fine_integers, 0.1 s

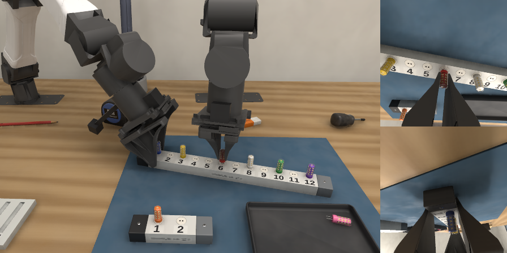R 381 107 816, 17 57 -80, -96 28 0, 35. L 412 239 843, 24 -6 -97, 28 96 0, 11. Camera 848 171 1154, -87 1 -50, 2 100 0
38093,10739,81603,-15487,20648,5074,3473,41187,23948,84327,4027,28682,-463,1066

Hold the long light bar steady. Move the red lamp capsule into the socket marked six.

38108,10735,81607,-15484,20653,5080,2444,41175,23950,83839,4038,28694,-490,713
